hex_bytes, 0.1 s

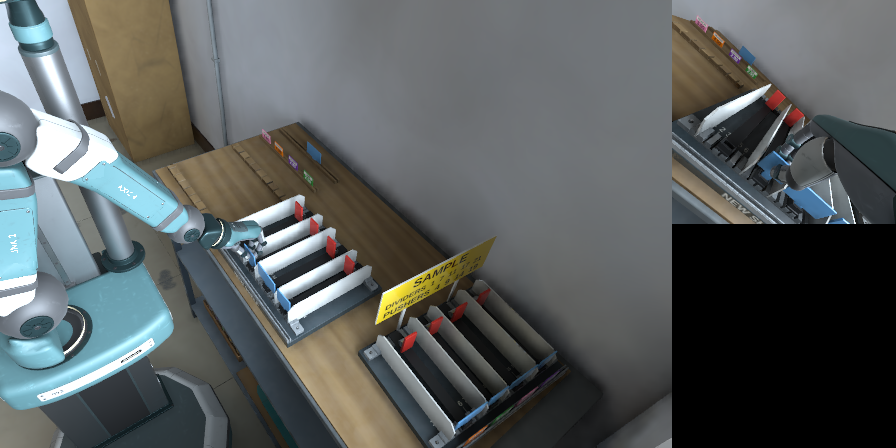R -146 847 712, 10 99 7, 80 -12 59, 0, tips 15 39 124, 24 52 126, 5 52 125. Base. Camera 948, 5 72 70, 100 -7 0

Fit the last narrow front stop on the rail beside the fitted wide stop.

8007FC822800800800FFF8048347EB7F37E47F38017F47FB800800800
